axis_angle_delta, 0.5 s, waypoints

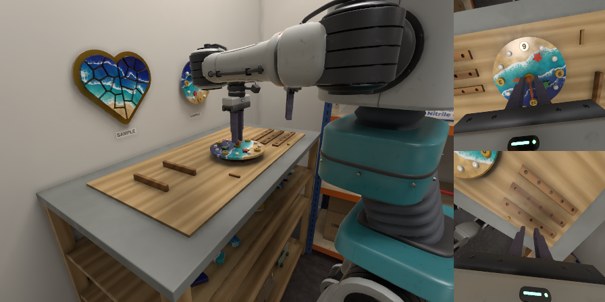R 482 -355 122, 0 0 -100, 63 -78 0, 24. L 517 -40 79, 0 0 -100, -21 98 0, 25. Base. Camera -54 564 334, 68 -65 -35, -70 -72 -2

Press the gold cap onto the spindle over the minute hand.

right position: -3.5 4.6 -4.5; rotation: 0.15 0.05 -0.99 2.9
left position: -1.3 2.8 4.2; rotation: 0.37 -0.88 -0.30 0.1
base: 0.0 0.0 0.0
